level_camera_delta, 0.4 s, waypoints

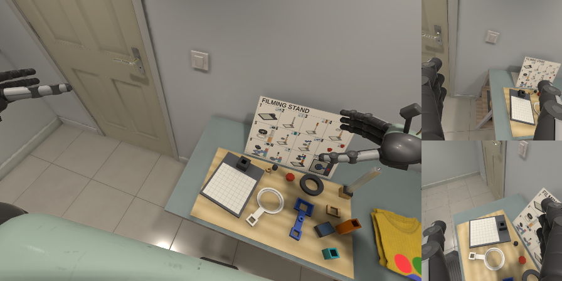R 311 385 295, -69 46 56, 63 0 78, 126, tips 0 -75 145, 23 74 147, 0 74 147, -23 74 147. L -381 298 381, 51 36 78, 86 -23 -46, 126, tips 0 76 145, 23 -74 147, 0 -74 147, -23 -74 147. Base. Camera 1633, 0 80 60, 100 -1 0

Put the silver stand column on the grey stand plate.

R505501499500500500500 L505498499500500500500 B500498500
